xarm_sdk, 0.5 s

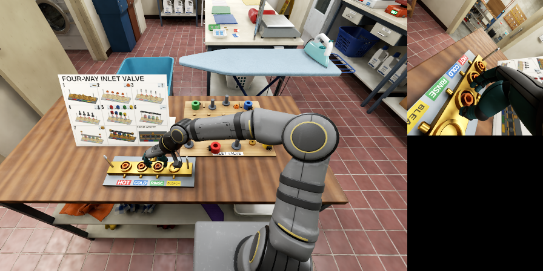R 354 335 921, 1 5 -100, 7 100 5, 41, tips 13 12 104, 20 65 105, 6 66 105. Base. Camera 17 160 1480, 65 0 -76, 1 -100 0
arm.set_servo_cartesian([354.1, 334.7, 920.7, 177.4, 0.4, 176.0])
arm.set_gripper_position(430)
arm.move_thumb(12.6, 12.1, 104.4)
arm.move_index(20.3, 65.0, 105.2)
arm.move_middle(5.5, 65.9, 105.3)
base.move(0.0, 0.0, 0.0)

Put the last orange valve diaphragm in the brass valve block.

arm.set_servo_cartesian([429.0, 269.2, 962.0, 175.7, 0.1, 158.7])
arm.set_gripper_position(440)
arm.move_thumb(12.7, 11.9, 104.3)
arm.move_index(20.3, 66.4, 105.0)
arm.move_middle(5.5, 66.2, 105.5)
base.move(0.0, 0.2, 0.0)
